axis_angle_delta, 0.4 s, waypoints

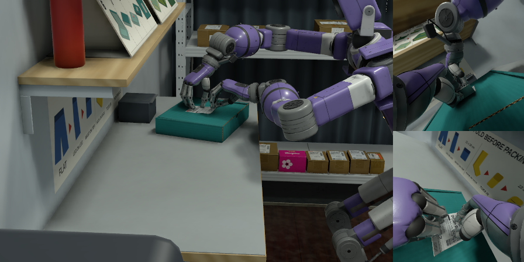R 646 -44 71, -3 5 -100, 87 50 0, 20, tips 15 29 125, 21 64 125, 4 64 125, -13 65 122. L 583 -23 83, 66 -22 -72, -68 23 -70, 0, tips 15 -42 123, 20 -53 125, 3 -52 125, -12 -46 121. Base. Camera 514 1906 655, 6 -94 -33, -100 -7 1

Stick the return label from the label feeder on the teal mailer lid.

right position: 1.4 -0.5 -0.6; rotation: -0.96 -0.13 -0.24 0.1; gripper: 2.0; thumb: 0.0 -0.1 0.0; index: 0.0 0.1 0.0; middle: 0.0 0.0 0.0; ring: 0.0 0.0 0.0
left position: 0.1 0.1 -0.4; rotation: 0.18 0.88 0.43 0.4; thumb: 0.0 -1.3 -0.5; index: 0.0 1.3 -0.5; middle: 0.1 0.6 -0.2; ring: 0.1 0.3 -0.1
base: 0.0 0.0 0.0
